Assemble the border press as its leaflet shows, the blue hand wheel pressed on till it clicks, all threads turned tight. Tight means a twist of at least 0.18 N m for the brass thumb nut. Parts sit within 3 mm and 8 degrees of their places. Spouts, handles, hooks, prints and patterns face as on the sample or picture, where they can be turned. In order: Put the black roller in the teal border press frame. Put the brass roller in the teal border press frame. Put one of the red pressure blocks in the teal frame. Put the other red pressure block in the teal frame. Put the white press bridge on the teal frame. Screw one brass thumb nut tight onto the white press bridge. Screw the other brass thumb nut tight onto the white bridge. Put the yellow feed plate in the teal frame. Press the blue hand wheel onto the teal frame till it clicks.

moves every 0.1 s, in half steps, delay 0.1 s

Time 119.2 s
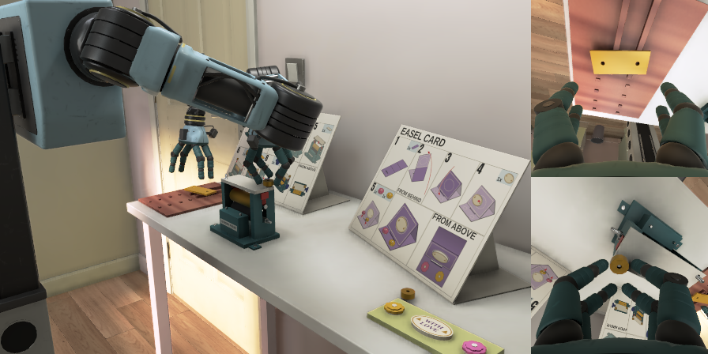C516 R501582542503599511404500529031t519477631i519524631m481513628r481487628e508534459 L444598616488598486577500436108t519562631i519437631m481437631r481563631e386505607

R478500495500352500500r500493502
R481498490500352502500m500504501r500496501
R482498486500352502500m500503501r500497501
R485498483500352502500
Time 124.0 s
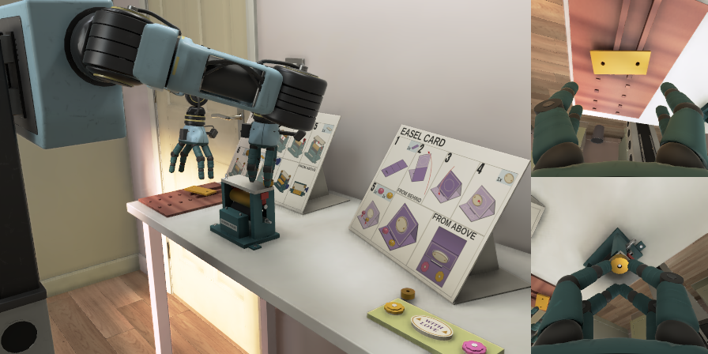C516 R495582538488599501488499401017t518484630i519517630m481505626r481495626e511527461 L444598616488598486577500436108t519562631i519437631m481437631r481563631e386505607

R499498496502502500500i498457469
R500498498502510500500t500528485i498457469
R501498498500520500500i498457469
R502498500500526500500i498457469
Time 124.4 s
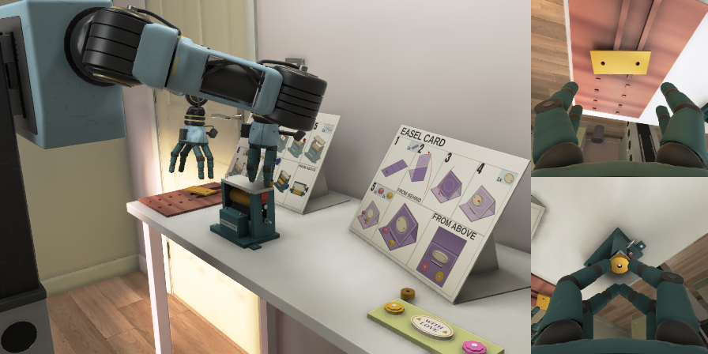C516 R495582538488599501485500401017t519484630i519517630m481505626r481495626e511527461 L444598616488598486577500436108t519562631i519437631m481437631r481563631e386505607

R500498500500528500500i498457469
Ri498457469
Ri498457469
Ri498457469
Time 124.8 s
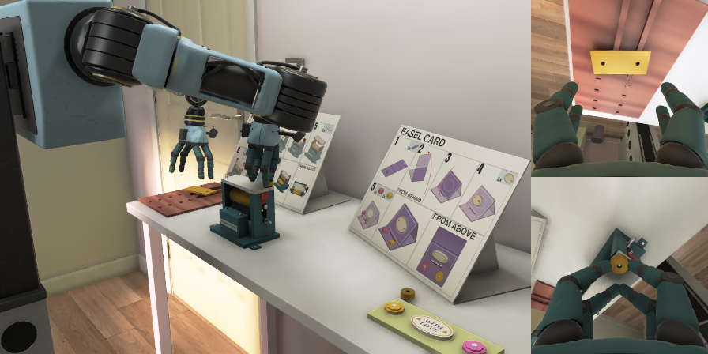C516 R495582539488599503473499404018t518483630i519517630m481505626r481495626e511528460 L444598616488598486577500436108t519562631i519437631m481437631r481563631e386505607

Ri498457469
Ri498457469
Rt501527486i498458472m500472479r500528479
Rt500514495i499477490m500485492r500515492
Rt500499500i500501500m500501500r500499500
Rt500498500i500502500m500502500r500498500
Rt500496500i500504500m500504500r500496500
Rt501495500i500506500m500510502r500490502
Rt501494500i500506500m500513503r500487503
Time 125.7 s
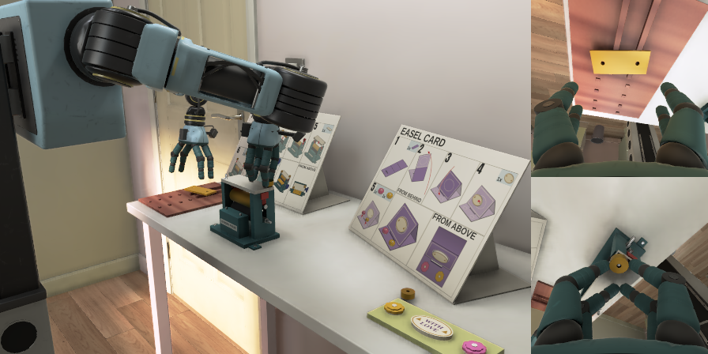C516 R495582539488599503472500404027t518478630i519521631m481510627r481490627e511528460 L444598616488598486577500436108t519562631i519437631m481437631r481563631e386505607

Rt501497500i500503500m500512503r500488503
Rm500509502r500491502
hold
Rt500501501m500504501r500497501
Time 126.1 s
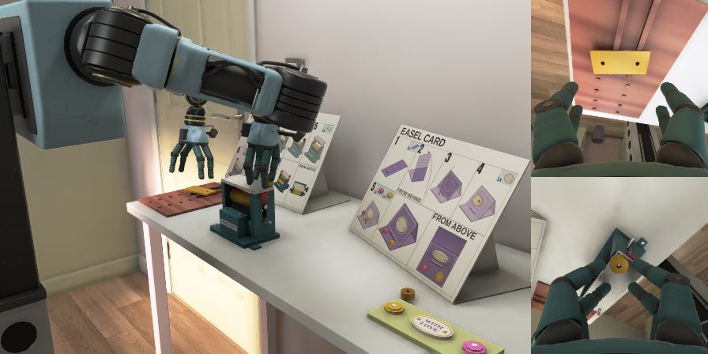C516 R495582539488599503472500404033t519475630i519525631m481522630r481478630e511528460 L444598616488598486577500436108t519562631i519437631m481437631r481563631e386505607

Rr500498501
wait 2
R500496498
R500482498
R500464498500502500500t500498500i500502500m500502500r500498500
R499444496500508498500
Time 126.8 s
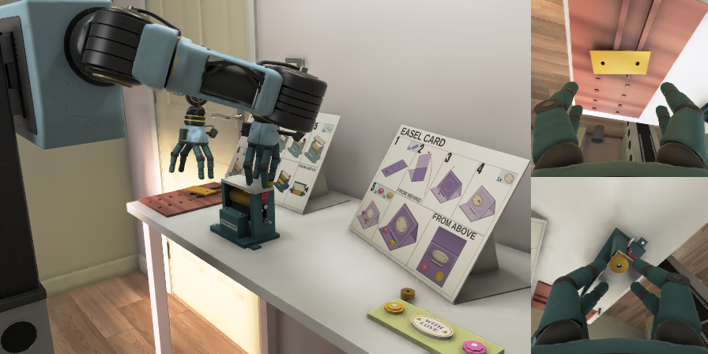C516 R495581539488599503472500404033t519476631i519525631m481524631r481476631e511527461 L444598616488598486577500436108t519562631i519437631m481437631r481563631e386505607

R504434491500516498500
R527452466498530499500
R553482439498544499500
R574510415497554497500
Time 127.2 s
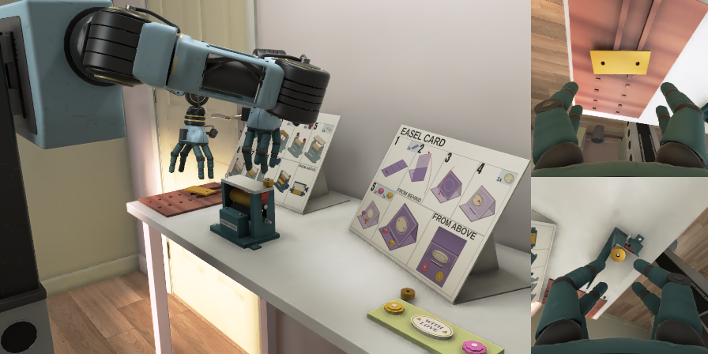C516 R498572536489599504461499408036t519474631i519526631m481526631r481474631e513523456 L443598616488598486577500436108t519562631i519437631m481437631r481563631e386505607

R585526404497558497500
R587530402497560497500
R587532402497562497500
R585532404497562497500
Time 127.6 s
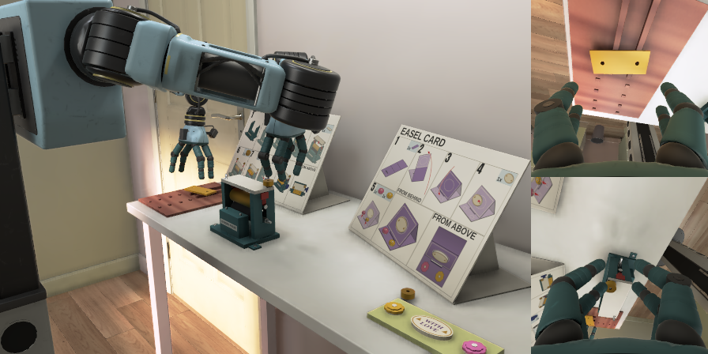C516 R512576521492600506433499426036t519474631i519526631m481526631r481474631e514524439 L444598615488598486577500436108t519562631i519437631m481437631r481563631e386505607

R585532404497562497500
R585532404500560498500
R585532402500560498500
R587532402500560498500
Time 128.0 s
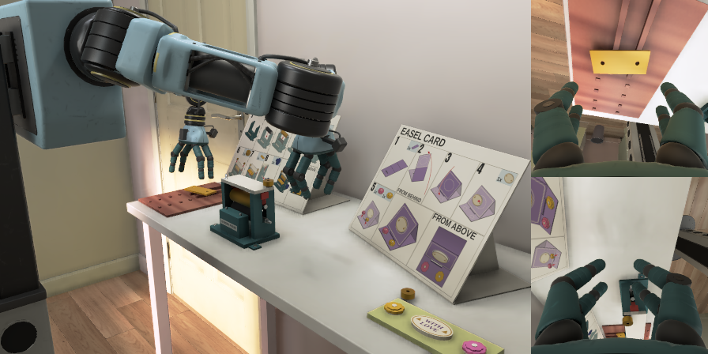C516 R526581506496600507411500454036t519474631i519526631m481526631r481474631e512523425 L444598616488598486577500436108t519562631i519437631m481437631r481563631e386505607

R587532404500560498500
R585532404501560498500
R585532404501562498500
R585532404503562497500
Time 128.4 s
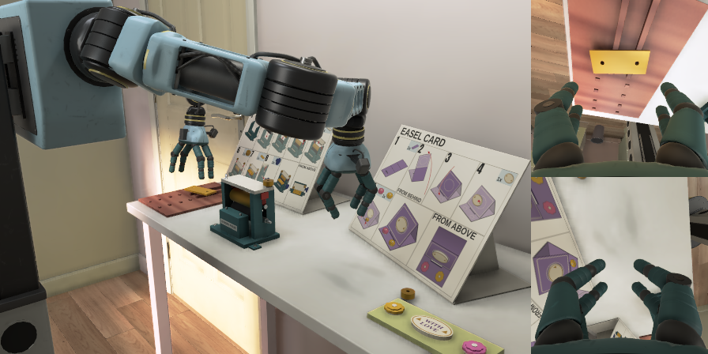C516 R539586492499600508401500483036t519474631i519526631m481526631r481474631e509522417 L444598615488598486577500436108t519562631i519437631m481437631r481563631e386505607

R585532404503560497500
R582530407503558497500
R574530415504554499500
R559530432502544500500
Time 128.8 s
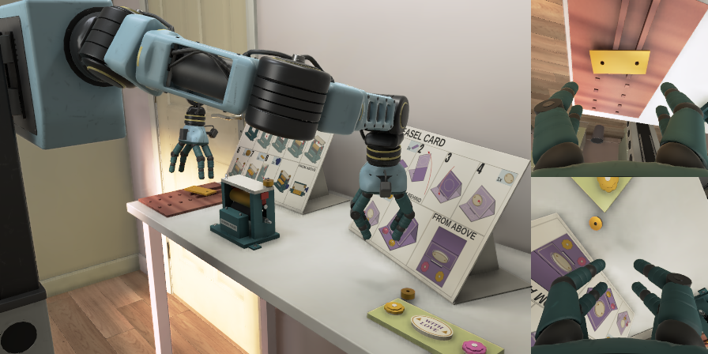C516 R554592476502599510402501518036t519474631i519526631m481526631r481474631e507520411 L444598615488598486577501436108t519562631i519437631m481437631r481563631e386505607

R545532448502532500500
R527532468
R512532483500508498500
R502522493
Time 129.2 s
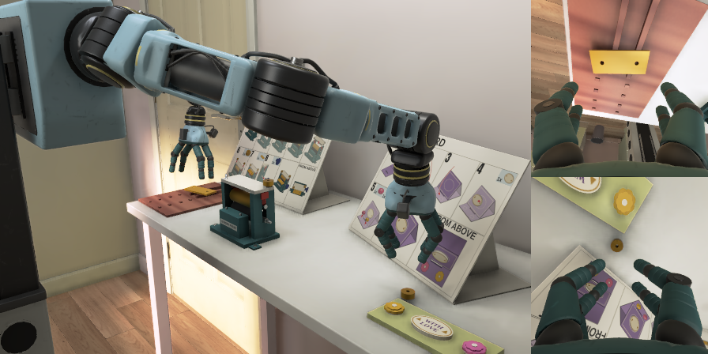C516 R563597466504599511408499539036t519474631i519526631m481526631r481474631e506521410 L444598615488598486577501436108t519562631i519437631m481437631r481563631e386505607

hold
hold
hold
hold
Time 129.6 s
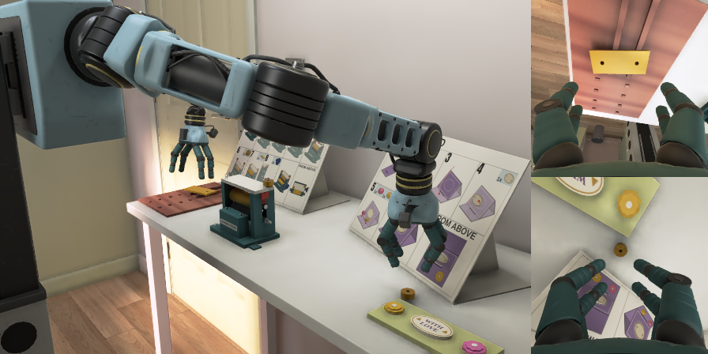C516 R564600466505599511408500540036t519474631i519526631m481526631r481474631e506522411 L444598615488598486577501436108t519562631i519437631m481437631r481563631e386505607

hold
R497498503
hold
hold
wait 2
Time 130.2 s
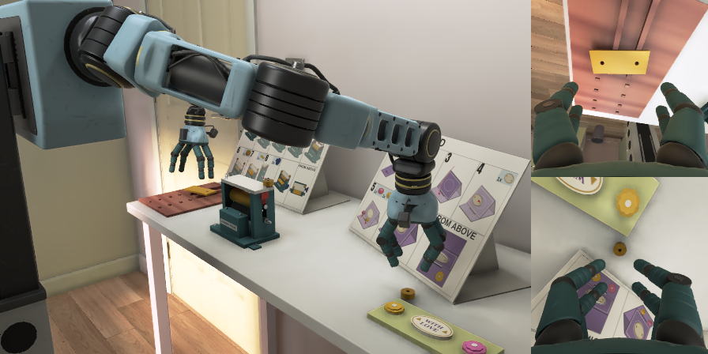C516 R563600466505599511408500540036t519474631i519526631m481526631r481474631e506522411 L444598615488598486577501436108t519562631i519437631m481437631r481563631e386505607

R498514500
R499530502
R497546503
R496552501
R496550501
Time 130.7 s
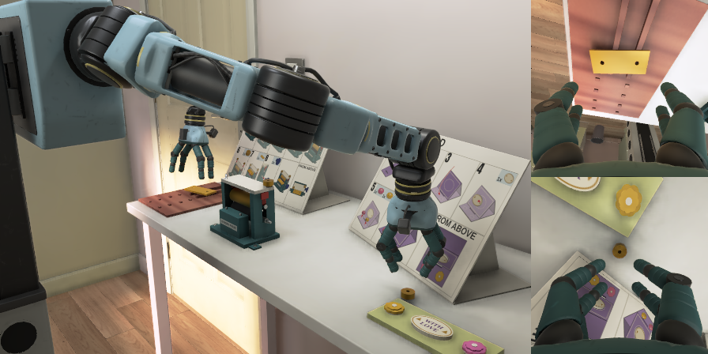C516 R563605467505599511408500540036t519474631i519526631m481526631r481474631e506525413 L444598615488598486577501436108t519562631i519437631m481437631r481563631e386505607

R498540499
R498532499
R498524499
hold
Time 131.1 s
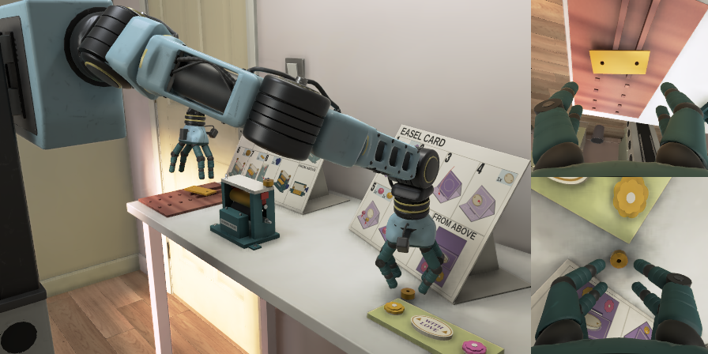C516 R563613466505599511408500540036t519474631i519526631m481526631r481474631e506528415 L444598615488598486577501436108t519562631i519437631m481437631r481563631e386505607

R498506500
hold
hold
Rt500507500i500495500m500494500r500506500
